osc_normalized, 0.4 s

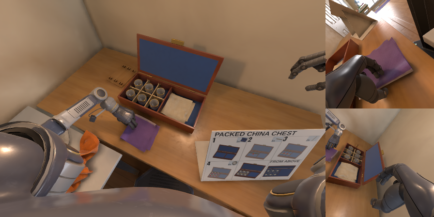R 428 -360 1199, 15 21 -97, 55 79 26, 42, tips 15 18 125, 24 75 125, 6 75 125, -10 40 66, -21 39 60. L 362 246 798, -3 -12 -99, 26 96 -12, 32, tips 15 -22 125, 24 -70 125, 6 -69 125, -10 -40 66, -21 -39 60. Base. Head 9 59. Camera 100 10 1477, 51 8 -86, 16 -99 0

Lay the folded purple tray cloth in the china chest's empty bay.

[0.002, 0.001, 0.000, 0.000, 0.000, 0.000, 0.13, 0.000, 0.000, 0.000, 0.000, 0.000, 0.000, 0.000, 0.000, 0.000, 0.000, 0.000, 0.000, 0.000, 0.000, 0.000, -0.005, -0.032, 0.001, -0.058, 0.010, -0.001, 1.00, 0.016, -0.146, -0.051, -0.011, 0.089, -0.022, -0.006, 0.081, -0.022, 0.003, 0.001, -0.028, 0.006, -0.004, -0.032, 0.000, 0.000, 0.000, 0.000, 0.000]
